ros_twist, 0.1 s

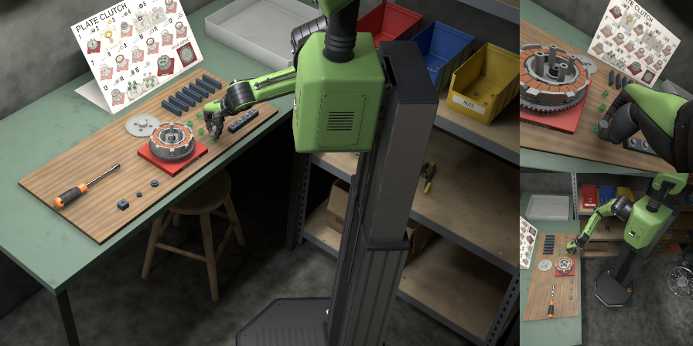R 319 -386 901, 3 2 -100, 56 -83 0, 6, tips 15 32 125, 16 60 125, 6 44 67, -10 41 60. Base. Camera 318 1284 2317, -6 -72 -69, -100 5 4

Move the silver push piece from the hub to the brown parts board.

twist: {linear: {x: 0.001, y: 0.007, z: -0.018}, angular: {x: 0.00, y: 0.00, z: 0.07}}
gripper: {position: 0.000}
thumb: {thumb_x: 0.000, thumb_y: 0.000, thumb_z: 0.000}
index: {index_x: 0.000, index_y: 0.000, index_z: 0.000}
middle: {middle_x: 0.000, middle_y: 0.000, middle_z: 0.000}
ring: {ring_x: 0.000, ring_y: 0.000, ring_z: 0.000}
cmd_vel: {linear: {x: 0.000, y: 0.000}, angular: {z: 0.00}}
